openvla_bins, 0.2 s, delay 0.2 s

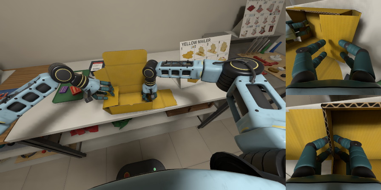R 38 20 614, 0 64 77, -99 11 -9, 0, tips 18 -7 130, 19 5 129, -19 7 130, -19 -6 131. L -190 -7 527, 49 33 81, -84 44 33, 29, tips 19 20 129, 19 -26 131, -19 -26 131, -19 26 132. Base. Head -10 50. Camera 504, 0 -64 -77

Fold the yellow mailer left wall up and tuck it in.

128 126 128 128 128 128 0 128 128 128 128 128 128 128 128 128 128 128 128 125 120 113 116 144 124 145 128 128 128 128 128 128 128 128 128 128 123 128 128 128 128 128 128
